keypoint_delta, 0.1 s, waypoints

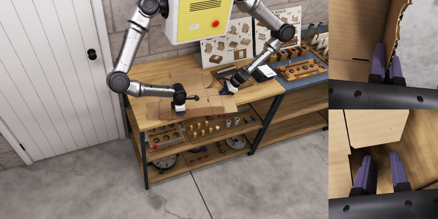R 391 1127 1140, -50 86 -2, -4 0 100, 24. L 110 1097 944, 13 99 -2, 4 -3 -100, 3. Base. Camera 1153, 1 75 66, 100 -1 0

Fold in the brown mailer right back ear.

R479498499502502495501502504 L498502501504500502505500493 B500500500
